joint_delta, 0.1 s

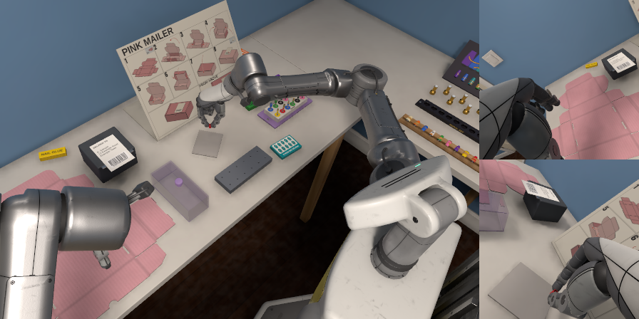R joints 52 71 -45 115 73 -61 27, 652 -276 61, -2 5 -100, 87 50 0, 0, tips 17 40 134, 17 59 135, 7 47 73, -11 45 65. L joints 98 88 -55 109 -86 91 -134, 509 282 334, 0 0 -100, -100 0 0, 104, tips 9 10 133, 25 -112 135, 6 -113 135, -11 -113 131. Torso joints 519. Camera 142 417 977, 30 -54 -78, -82 -56 7

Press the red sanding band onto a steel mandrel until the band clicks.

R455571548480623541413500t500507498i501493497m500500498r500501497
